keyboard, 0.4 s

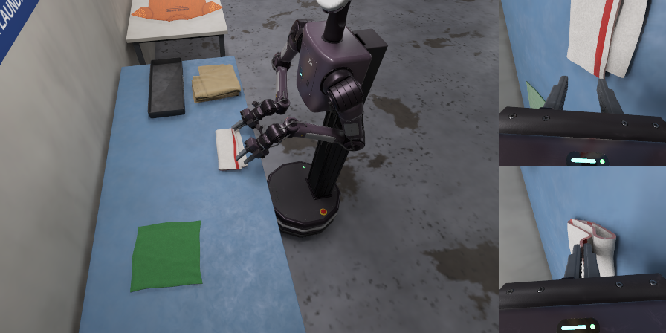R -79 1065 1062, -83 53 -16, 52 85 10, 3. L -35 1030 821, -70 70 -14, 69 71 13, 43. Base. Camera 1105, 0 80 60, 100 0 0

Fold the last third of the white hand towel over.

R> z2 L> a11 r7 w7 i2 l10 z18
